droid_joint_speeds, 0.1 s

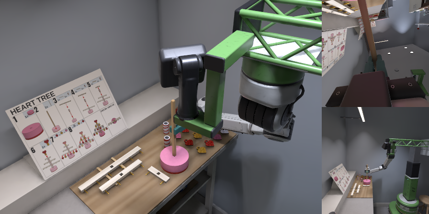R joints 97 47 -103 79 -41 88 -107, 689 -107 201, 14 99 0, -99 14 0, 11. Torso joints 503. Base. Camera 169 640 962, 50 -64 -58, -81 -59 -4

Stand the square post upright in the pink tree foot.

[-0.02, -0.02, -0.01, -0.07, -0.01, 0.02, -0.06, 1.00, 0.000, 0.000, 0.000, 0.00]
